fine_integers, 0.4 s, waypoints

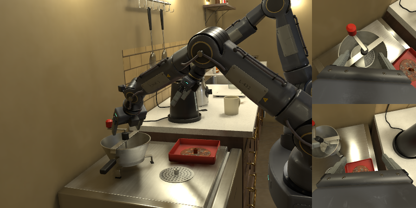R 552 -255 231, 57 -7 -82, -11 -99 1, 110. L 698 -17 167, 46 -44 -77, -67 -74 2, 89. Base. Camera 178 973 516, 36 -91 -23, -93 -35 -6
55243,-25543,23092,29536,-1561,9348,10988,69790,-1723,16670,25520,-9809,9123,8883,0,0,0

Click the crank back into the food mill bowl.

55208,-25523,23100,29536,-1563,9350,10988,65935,1925,23626,25522,-9814,9102,11000,-2,-15,0
